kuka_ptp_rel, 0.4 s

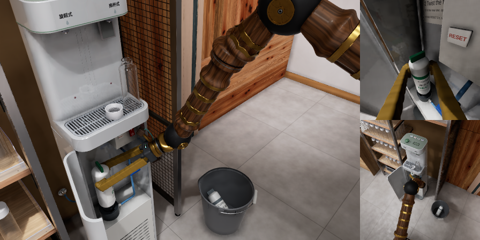R joints -14 60 94 -58 -45 24, 1064 448 614, 49 73 -47, 83 -55 0, 63. Camera 336 759 1403, 58 -56 -59, -70 -72 0

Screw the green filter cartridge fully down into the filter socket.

PTP_REL {A1 0.01, A2 0.40, A3 -0.09, A4 0.25, A5 -0.17, A6 -0.37}
GRIP(53.9)
